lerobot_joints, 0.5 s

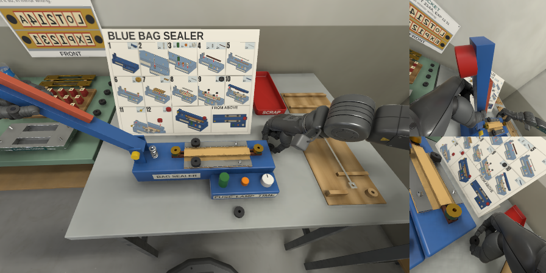R joints 125 68 -125 123 -110 42 -145, 472 -233 19, 1 1 -100, 88 48 1, 10, tips 15 29 124, 15 63 125, 7 45 63, -10 43 56, -22 41 51. L joints 97 97 -83 117 164 -36 11, 432 269 243, -3 -99 -17, -100 3 0, 16, tips 15 -25 124, 15 -66 126, 6 -45 62, -10 -43 55, -22 -41 51. Torso joints 172. Base. Head -4 40. Camera 166 -5 447, 64 -5 -77, -7 -100 1
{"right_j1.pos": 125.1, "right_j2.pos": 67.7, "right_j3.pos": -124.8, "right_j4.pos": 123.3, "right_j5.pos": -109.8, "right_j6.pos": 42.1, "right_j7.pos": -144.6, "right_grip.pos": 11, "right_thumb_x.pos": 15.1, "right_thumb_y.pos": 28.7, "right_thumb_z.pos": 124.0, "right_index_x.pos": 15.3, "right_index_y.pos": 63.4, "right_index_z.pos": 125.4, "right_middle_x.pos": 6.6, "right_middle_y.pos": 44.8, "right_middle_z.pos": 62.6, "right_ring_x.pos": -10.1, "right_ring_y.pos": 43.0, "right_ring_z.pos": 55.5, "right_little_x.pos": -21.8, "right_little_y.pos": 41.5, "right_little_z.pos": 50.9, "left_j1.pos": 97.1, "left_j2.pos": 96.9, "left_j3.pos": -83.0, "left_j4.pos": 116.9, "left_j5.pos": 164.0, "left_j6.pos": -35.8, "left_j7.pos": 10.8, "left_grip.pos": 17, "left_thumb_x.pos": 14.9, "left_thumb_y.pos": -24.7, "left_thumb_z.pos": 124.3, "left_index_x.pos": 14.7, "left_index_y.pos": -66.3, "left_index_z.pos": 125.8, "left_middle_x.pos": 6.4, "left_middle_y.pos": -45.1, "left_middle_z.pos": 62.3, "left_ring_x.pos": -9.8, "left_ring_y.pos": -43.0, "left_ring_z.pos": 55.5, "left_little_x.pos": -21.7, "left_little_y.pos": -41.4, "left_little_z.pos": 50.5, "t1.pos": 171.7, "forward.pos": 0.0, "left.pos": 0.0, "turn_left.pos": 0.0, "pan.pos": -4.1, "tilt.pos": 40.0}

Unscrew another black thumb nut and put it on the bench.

{"right_j1.pos": 125.1, "right_j2.pos": 67.7, "right_j3.pos": -124.8, "right_j4.pos": 123.3, "right_j5.pos": -109.8, "right_j6.pos": 42.1, "right_j7.pos": -144.6, "right_grip.pos": 18, "right_thumb_x.pos": 14.8, "right_thumb_y.pos": 24.3, "right_thumb_z.pos": 124.1, "right_index_x.pos": 15.2, "right_index_y.pos": 68.7, "right_index_z.pos": 125.4, "right_middle_x.pos": 6.6, "right_middle_y.pos": 44.8, "right_middle_z.pos": 63.6, "right_ring_x.pos": -10.4, "right_ring_y.pos": 42.5, "right_ring_z.pos": 55.6, "right_little_x.pos": -21.4, "right_little_y.pos": 41.5, "right_little_z.pos": 50.9, "left_j1.pos": 97.1, "left_j2.pos": 96.9, "left_j3.pos": -82.9, "left_j4.pos": 116.9, "left_j5.pos": 163.9, "left_j6.pos": -35.9, "left_j7.pos": 10.9, "left_grip.pos": 1, "left_thumb_x.pos": 17.3, "left_thumb_y.pos": -39.6, "left_thumb_z.pos": 121.1, "left_index_x.pos": 16.8, "left_index_y.pos": -50.8, "left_index_z.pos": 121.6, "left_middle_x.pos": 6.4, "left_middle_y.pos": -45.2, "left_middle_z.pos": 62.3, "left_ring_x.pos": -9.9, "left_ring_y.pos": -43.2, "left_ring_z.pos": 55.1, "left_little_x.pos": -21.4, "left_little_y.pos": -41.4, "left_little_z.pos": 50.6, "t1.pos": 171.8, "forward.pos": -0.2, "left.pos": 0.0, "turn_left.pos": 0.0, "pan.pos": -4.0, "tilt.pos": 40.0}
